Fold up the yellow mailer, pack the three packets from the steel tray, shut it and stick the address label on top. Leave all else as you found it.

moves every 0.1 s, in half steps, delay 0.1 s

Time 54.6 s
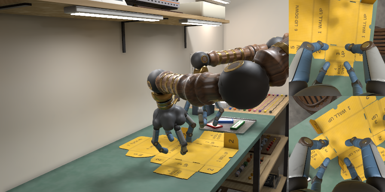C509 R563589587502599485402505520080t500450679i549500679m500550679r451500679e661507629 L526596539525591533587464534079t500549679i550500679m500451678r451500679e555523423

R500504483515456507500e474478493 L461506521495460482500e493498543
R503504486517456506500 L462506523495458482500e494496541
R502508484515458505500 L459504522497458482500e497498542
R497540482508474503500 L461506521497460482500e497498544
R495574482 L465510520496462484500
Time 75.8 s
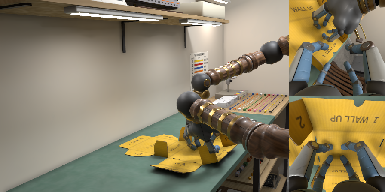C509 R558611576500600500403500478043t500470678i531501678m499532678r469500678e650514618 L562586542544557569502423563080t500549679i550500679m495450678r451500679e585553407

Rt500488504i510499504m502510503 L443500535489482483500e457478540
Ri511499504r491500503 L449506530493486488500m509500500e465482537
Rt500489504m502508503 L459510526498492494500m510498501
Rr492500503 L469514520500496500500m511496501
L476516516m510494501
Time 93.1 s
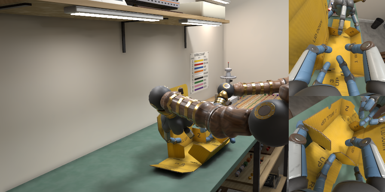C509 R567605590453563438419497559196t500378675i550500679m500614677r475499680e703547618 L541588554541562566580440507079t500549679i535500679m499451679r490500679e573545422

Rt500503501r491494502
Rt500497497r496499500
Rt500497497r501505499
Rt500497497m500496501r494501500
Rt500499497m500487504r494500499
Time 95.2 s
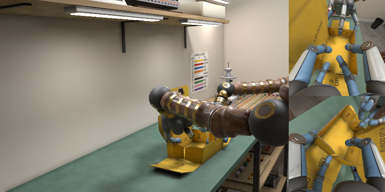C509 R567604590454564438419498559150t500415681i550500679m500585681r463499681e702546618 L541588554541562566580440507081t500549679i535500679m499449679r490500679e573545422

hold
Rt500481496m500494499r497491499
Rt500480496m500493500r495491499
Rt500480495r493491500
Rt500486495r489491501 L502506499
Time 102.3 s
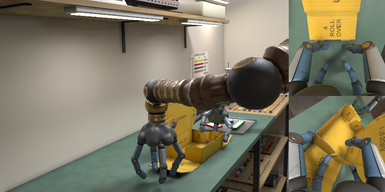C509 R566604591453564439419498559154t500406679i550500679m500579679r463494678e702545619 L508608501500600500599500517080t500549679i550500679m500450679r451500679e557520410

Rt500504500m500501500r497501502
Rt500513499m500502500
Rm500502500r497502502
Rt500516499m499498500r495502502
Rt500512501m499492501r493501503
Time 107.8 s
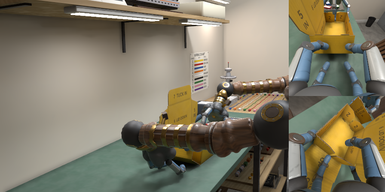C509 R567604591453564439419498559153t500408680i550500679m499580678r463494679e702545619 L527601528550550570578439488081t500550678i550501679m500450679r451500679e574546416

L529486538497500503500e498500507
L526490535i500499501
L524490529495500504500i500498501
L521490526493500505500
L517488523491500505500i499498500
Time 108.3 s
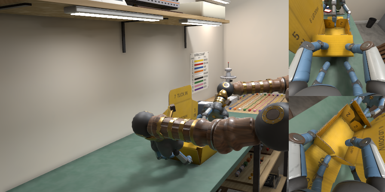C509 R567604591453564439419498559153t500408680i550500679m499580678r463494679e702545619 L534597537549553569580441490080t500550679i551501680m500450679r451500679e575546417

L517488523490500506500i499498500
L517490521486500509500
L519490521482500513500i500498500
L516492520480500514500e471472507
L511496513e477478507
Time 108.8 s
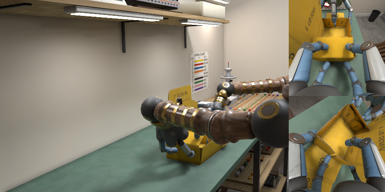C509 R567604591453564439419498559153t500408680i550500679m499580678r463494679e702545619 L538595543543566561585447497080t500550679i549499679m500450679r451500679e570542417

Le490490508
L502498499498500501500
Li501500499
hold
Li501500500
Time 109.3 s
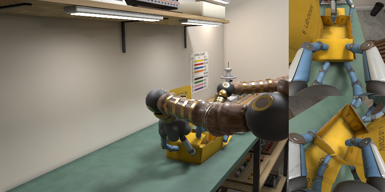C509 R567604591453564439419498559153t500408680i550500679m499580678r463494679e702545619 L538595544541570559586450499080t500550679i550499679m500450679r450500679e569541417

hold
Rt500500499m500504500r497501502
Rt500499498m500506500r498501502 Li500500501
Rt500497498m500507500r498501502
Rr496501502 Li500501500
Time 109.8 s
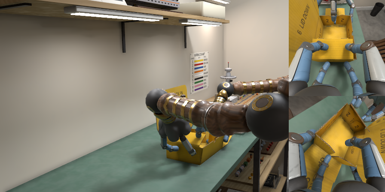C509 R567604591453564439419497559162t500405678i550500679m499587678r464494680e702545619 L538595544541570559586449499080t500550679i550499679m500450679r450500679e569541417

Rt500500501m499495500r492501503
Rt500503503m499489501r489501503
hold
Rt500508501m501490500r495500500
Rt500511501m501488501r493500501
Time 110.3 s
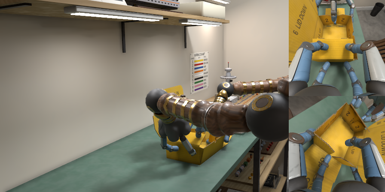C509 R567604591453564439419497559164t500404679i550500679m499587678r464494680e702545619 L538595544541570559586449499080t500550679i550500679m500450679r450500679e569541417

Rt500513500m501487501r491500501 Li500501501
Rm501487501r489500502
Rt500507501m501487501r488500503
Rt500501501m501487500r487500503
hold
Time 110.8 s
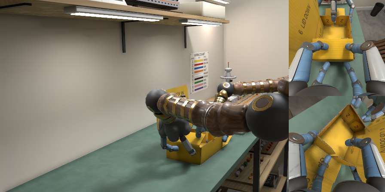C509 R566604591453564439420497560152t500411679i550500679m499582679r463494680e703545619 L538595544541570559586449499080t500550679i550500679m500450679r450500679e570541417

hold
Rt500496500m500502500r495501502
Rt500493499m500504499r493501502
Rt500499500m500504500r491502503
Rt500506500r489501503
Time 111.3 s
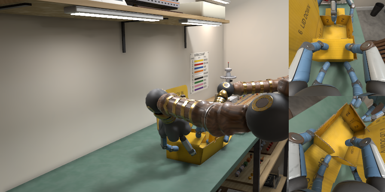C509 R567604591453564439420497559165t500403678i550500679m499587678r463494680e703545619 L538595544541570559586449499080t500550679i550500679m500450679r450500679e570541417

Rt500513501m500496501r487501503 Li500500499
Rt500517501m500490501
Rt500517501m501487501r487500503
Rm501487501r487499503
Lt500500499
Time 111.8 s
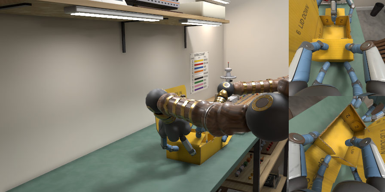C509 R567604591453564439420497559150t500416679i550500679m499585678r462495681e703545619 L538595544541570559586449499080t500550679i550500678m500450679r450500679e569541417

Li499499501
hold
hold
hold
Rt500496500m501499500r498499500
Rt500494499r497499499
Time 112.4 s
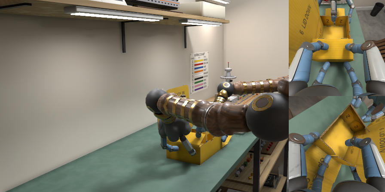C509 R567604591453564439420497559147t500416679i550500679m499583679r462495681e703545619 L538595544541570559586449499080t500550678i550500679m500450679r450500679e569541417

Rt500493499m501498499r495499499
Rt500498500m501495499r491499501
Rt500504501m500493499r488499503
Rt500510502m500491500 Li500499500
hold
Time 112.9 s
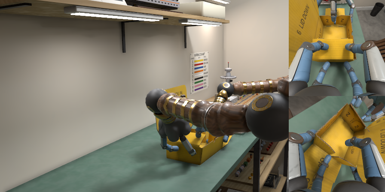C509 R566604591453564439420497559157t500408678i550500679m499585677r464494679e702545619 L538595544541570559586449499080t500550678i550500679m500450679r450500679e569541417

hold
hold
hold
Rt500504499m500497501r495500502 L505502509488502509500t500496500i494499499m500505500r506500499
Rt500506499m500496502 L510504515477502517500i494500500r506500500
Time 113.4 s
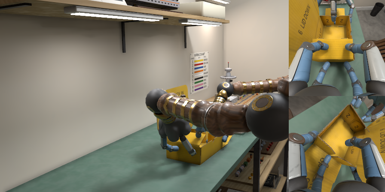C509 R566604591453564439419498559152t500412679i550500679m499584677r463494679e702545619 L538595544541571558587450500080t500550678i550501679m500450679r451500679e568540418

Rt500508499m501495503r494500503 L509506514474500516500t500496500m500501500r501500500
Rt500509500r492499503 L508508510480500514500t500496501i495500500m501499500
Rt500509501m501492502r490499503 L507510508483500513500t500496501i494500500
Rt500508502m501491500r488498502 L507510506483500511500t500495500i495500500
L506510504483500511500t500494500i495500500
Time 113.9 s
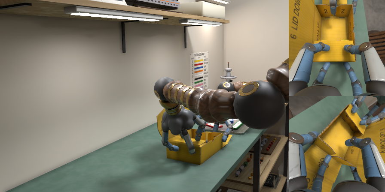C509 R567604591453564440420497560150t500415678i550500679m499584680r463495681e703545619 L539597546529586542593464508072t500543679i543500679m500452679r452500679e562533422

L503512503483500511500t500494500i494500500
L503512503481502512500t500495500i494500500e477474530
L503512503482500513500t500494500i499500500e476472533
L503518503479500517500t500494500
L501522504473500519500t500499499i498500499m500501499r502500499
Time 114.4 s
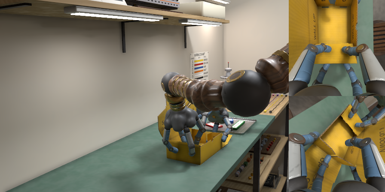C509 R567604591453564439419497559147t500416679i550500679m499582679r463494680e702545619 L539601547519594527596477513063t500534679i538500679m500451679r452500679e557527430

L501526504473500519500t500496498i490500497m500508498r509500498
L501524502477500517500t500497498r509500498
L499522498485500512500t500496499m500507499
L497516497494500507500t500497499i496500499m500504499r504500499
L496512495t500496499i496499499m500504499r504500499
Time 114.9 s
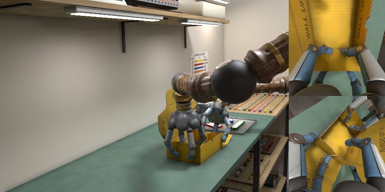C509 R567604591453564439419497559147t500416679i550500679m499582679r463494680e702545619 L539608547505600508598493516051t500529677i530501677m500459677r460500677e554523440

L497508497t500496499m500504499r504500499
L497506497t500496499i495500498m500505499r505500499
L496504495t500495499i494500498m500506499r506500499e497494508
L496502495t500494498i493500498m500506498r506500498
L495500493t500493497i492499497m500506498r506500498
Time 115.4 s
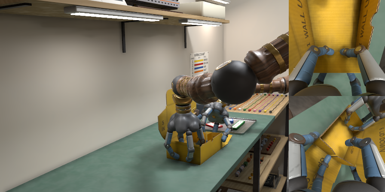C509 R567604591453564439419497559147t500416679i550500679m499582679r463494680e702545619 L538609547505600507599494516041t500526677i526501676m500466676r467500676e554523440

L495500491t500492497i491499497m500506498r507500498
L495500491t500492496i490499496m500506498
L495500491t500491496i489499495m500506498r507501497
Lt500490496i488499495m500506498r507501497
L495498493t500490495i488498494m501507498r507501497
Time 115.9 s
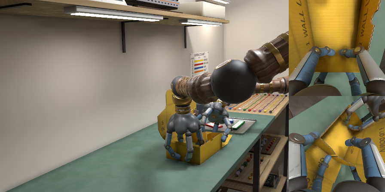C509 R566604591453564439420497559147t500416679i550500679m499582679r463494680e703546619 L537610546505600508599494516032t500523676i522501675m500471674r472500674e554523439

L495498493t500489495i487498494m501507498r508501497
Lt500489495i487498494m501508497r510501496
Lt500488494i486498493m501509496
L496494495501500497500i486498493m501509496r510502496
L497492497505500496500t500489494i486498492m501510496r511502495
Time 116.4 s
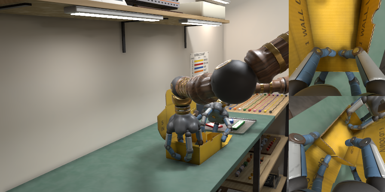C509 R566604590453563439420497560147t500416679i550500679m499582679r463494680e703546619 L537610545505600508599494516025t500519676i518501674m500474674r475500674e554523439

L496490495509500495500t500488493i485498491m501510495r512502494
L498490494510500492500m502511495r513503494
L499492496509500495500t500487492i484497490m502511494r513503493
L499494496t500486491i483497489m504511494r513505493
Lt500488493i485497491m505508496r509506495
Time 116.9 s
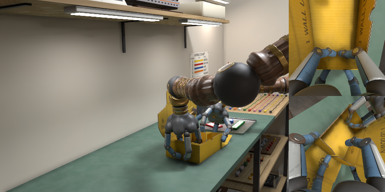C509 R566604591453563439420497560147t500416679i550500679m499582679r463494680e703546619 L536609545510599514598488515022t500518675i517502674m498477673r477498673e555525435

Lt500492495i490497494m505502499r504507498
L502496499
Lm506501500r503508499
Lt500491495
Lm507502499
Li489497494r504509498
Li489497493
L501496497m508502499r504510498
L500494496
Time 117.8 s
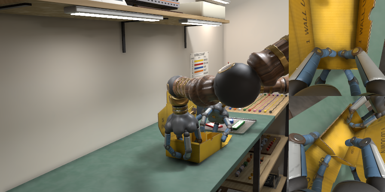C509 R566604591453563439420497560147t500416679i550500679m499583679r463494680e703546619 L536608545510599514598488515021t500518675i517501674m498477673r477498673e555525435

hold
Lt500490494i487496492m507503499r505510498
Lt500487492i484496490m507506497r507510496
Lt500485490i481496487m507509495r510510494
Lt500484490i480496487m507510495r511510494
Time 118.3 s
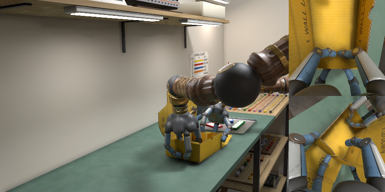C509 R566604591453563439420498560147t500416679i550500679m499582679r463494680e703546619 L536608545510599514598488515021t500518675i517501674m499477672r478499673e555525435

Lt500490494i487496492m507502499r504510498
Lt500491494i489496493m507500500r502510499
hold
Lr502511499
Lt500488492i485496490m507504498r505511497
Lt500486491i483496488m507507496r508511496
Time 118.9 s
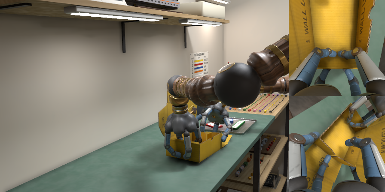C509 R566604591453563439420498560147t500416679i550500679m499582679r463494680e703546619 L536608545510599514598488515021t500517675i516501674m500477673r478499673e555525435

Lt500484490i480496486m507510495r510511494
Lt500485490
hold
L502498499t500491494i488496492m506501499r502511499
L502500499498500501500i489496493m506501500r501511500
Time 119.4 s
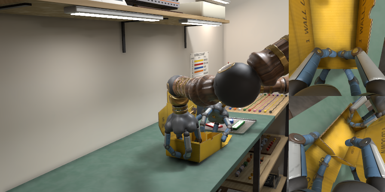C509 R566604591453563439420498560147t500416679i550500679m499582679r463494680e703546619 L536608545509599513598489515020t500516674i516501674m500477672r478500672e555525435

L503506501491500505500
L503512503488500509500t500489493i486496491m507504498r504510498
L503514503486500509500t500488492i483497489m506508496r509509495
L503514501486500509500t500487491i481497487m506511494r512509493
L504514500488500509500t500490494i485497490m505508496r509508495e496490534
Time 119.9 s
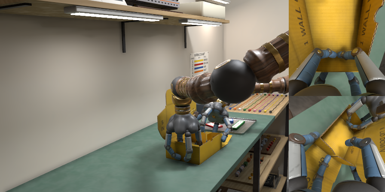C509 R566604590453564439420498559147t500416679i550500679m500582679r462494680e702545619 L536611545502600502599498516016t500513672i513500672m501478672r477502673e554523442

L505514502490498508500t500495497i491498494m505503499r505507497e497492531
L505518502491500505500t500494496i489498493m505505498r508507496
Rt500497499m499499498r498500500 L504518500495500504500t500492495i487498491m505508496r511506494
Rt500495499m499500498r496499501 Lt500494497i487500492m500513493r515498493
Rt500493498m498501498r494499502 Lt500494497
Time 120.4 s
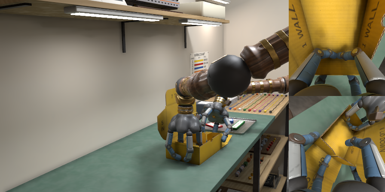C509 R567604591453564439419497559151t500414679i550500679m500584678r464494680e702545619 L536612545496600496599504516014t500511671i511500671m500478672r477501672e553521447

Rt500497499m498499499r490499503 Lr514500493
Rt500502500m499497500r487499503 Lm503511494r512504493
Rm500498501r487500503 Lm504510495
Rt500503501m502497502 L504504499503500497500r511505494
Rm503496503r487500503 L504492499506500493500m505510495
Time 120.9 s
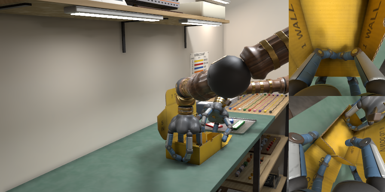C509 R566604591453564439420497559151t500413678i550500679m498583678r463494680e702546619 L536613545497600496599504516012t500511671i511501670m498480671r480498671e553521446

R500504494m504494503 L502486495508500493500i488499492
R498504488r487501503 L496488491
R489506476m502495500r488502503 L488496479t500495497i490498494m505506497r508505496
R479506463t500501500m500499498r488503502 L478498465t500498499i496497497m506500500r502506499
R472506455 L473498457t500496498i493497495m506503498r505506497e496492472
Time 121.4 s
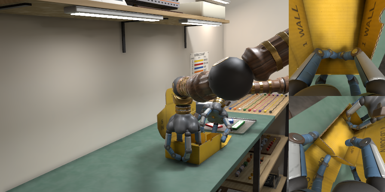C509 R564604587453564439420498560149t500414679i550500679m501582680r462493681e700546618 L534611541500600500599500516013t500512672i511501671m498480671r479499672e553522440

R471506451 L470500454t500497498i493497496m506502499r504506498e495490470
R475506458 L472500461t500498498i495497496m506501499r503506498
R484506470m498499499r497500500 L481498473t500495497i492497495m506504498r506506497
R492506484m496498500r496499501 L490498485t500497498i494497496m506501499r503506498
Rm496497500r495499501 L498498494t500496497i493496495m506502499r504506497
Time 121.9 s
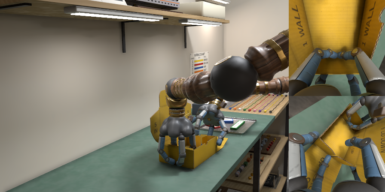C509 R558604579454564439419498559150t500414679i550500679m500583678r463494680e695546617 L528611533500600500599500516014t500513672i511502671m499480671r479499672e553521434

Rm496496500r491499503 Lt500497498i494496496m506500500r503507498
Rm499496500r489500503
Rm501496501r487501503
Lt500498499i497498498m503500500r502504499
Lt500500499i499500500m500501500r501500500
Lt500501500i501500500m500499500r499500500
Lt500502500i502500500m500498500r498500500
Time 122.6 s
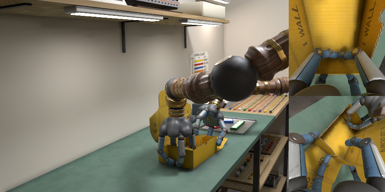C509 R558604579453564439420497559149t500414679i550500679m497582679r462493680e695546617 L528611533500600500599500516016t500514672i512502671m498479672r478498673e553520433

Lt500502500i502499500m501498500r497501500
Lt500502500i503499500m501497500r497501500
Lt500516503i517498504m502485504r486501503
Lt500523505i526498506m502479506r483501505
Lt500526505i528498506m501484505r485501505
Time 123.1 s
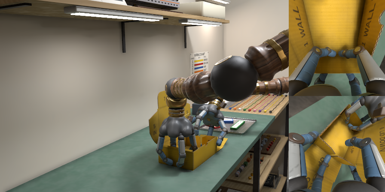C509 R558604579453564439420497559151t500412679i550500679m497583679r462494680e695546617 L528611533500600500599500516046t500530676i528501675m500465675r466499675e553520433

Rt500503501m503499499r496501501 Lt500516503i523498504m500492503r493501503
Rt500505501m505499499r494501501 Lt500506502i512498503m500499502r498500502
Rt500507501m506498498r492502502 Lt500499500i498500500m500501500r501500500
Rt500508501m506495499r489501503 L501496497t500489497i482500495m500512496r512500496
Rm504493500r487501503 L501496497502500499500t500481493i470501489m500523490r523500490
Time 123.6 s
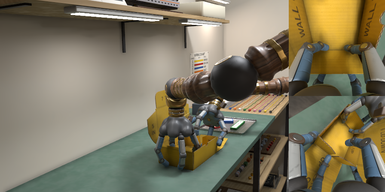C509 R558604579453564439420498559152t500413679i550500679m501585677r463495680e695546617 L528611533500600500599500516062t500542678i542500678m500461677r462500677e553520433

Rt500507500m501490501r487500503 Lt500479491i469500486m500526487r527500487
L501498497502500499500t500489495i483500492m500514493r515500493
R501504497 L500482500t500497501i494500500m500504501r505500500
L501454502504500499500t500516509i523499511m501477512r476501511
L502426499t500516507i527498511m501472512r472501511e485470493
